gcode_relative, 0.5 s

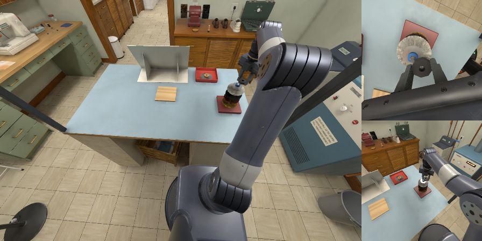R 578 -141 1071, -1 1 -100, -79 -62 0, 38. Base. Head 4 56. Camera 12 158 1492, 56 4 -83, 7 -100 0

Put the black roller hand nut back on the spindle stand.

G91 G1 X19.8 Y2.7 Z-7.4 A-0.1 B0.2 C15.3 S28.1
